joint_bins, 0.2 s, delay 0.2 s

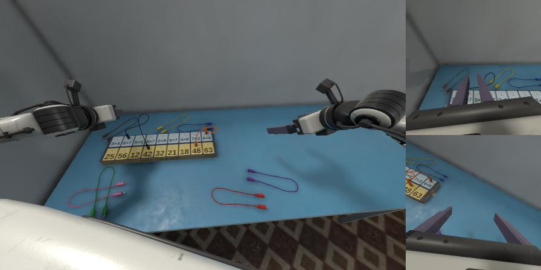R joints 79 56 -81 109 -119 58 -158, 594 -201 227, 61 24 -76, 54 -82 18, 128. L joints 85 95 -99 131 26 -58 86, 486 473 234, 76 30 -57, 42 -90 8, 24. Torso joints 371. Base. Head 14 48. Camera 146 19 589, 65 16 -74, 24 -97 0

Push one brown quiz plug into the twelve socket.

128 128 128 128 128 128 128 255 127 105 131 72 175 142 72 48 128 128 128 128 128 128
